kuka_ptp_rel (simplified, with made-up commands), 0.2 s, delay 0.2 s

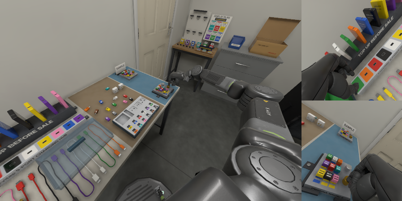R joints 79 72 -82 69 126 -37 -43, 585 -482 51, 23 18 -96, 91 32 27, 0, tips 21 44 80, 17 47 124, 6 44 74, -10 41 66, -22 39 60. L joints 124 107 -107 127 70 -71 33, 361 462 124, 0 0 -100, -98 -20 0, 10, tips 15 -29 124, 16 -64 125, 6 -43 74, -10 -40 66, -21 -39 60. Torso joints 220. Base. Head -29 40. Camera 120 -39 508, 60 -37 -71, -47 -88 5

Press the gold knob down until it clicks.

R: PTP_REL {A1 -0.22, A2 -0.22, A3 0.07, A4 -0.27, A5 0.14, A6 0.07, A7 -0.22}
L: PTP_REL {A1 0.00, A2 -0.19, A3 -0.03, A4 -0.10, A5 0.00, A6 0.00, A7 0.09}
L: GRIP(9.8)
